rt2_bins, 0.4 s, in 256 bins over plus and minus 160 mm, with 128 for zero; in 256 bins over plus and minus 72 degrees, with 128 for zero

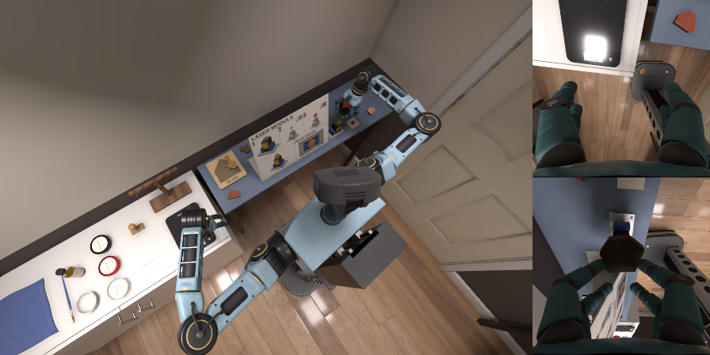R 377 -488 172, 2 26 -97, -100 6 -1, 41, tips 19 -28 131, 19 29 131, -19 20 130, -19 -20 130. L 308 335 213, 0 0 -100, 0 -100 0, 112, tips 19 66 131, 19 -66 131, -19 -66 131, -19 66 131. Base. Camera 41 264 1206, 28 -23 -93, -63 -77 0

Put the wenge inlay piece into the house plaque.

0 111 184 124 128 128 63 196 128 128 128 128 128 128 128 128 128 128 128 128 128 128 128 128 128 128 0 128 128 128 128 128 128 128 128 128 128 128 128 128 128 128
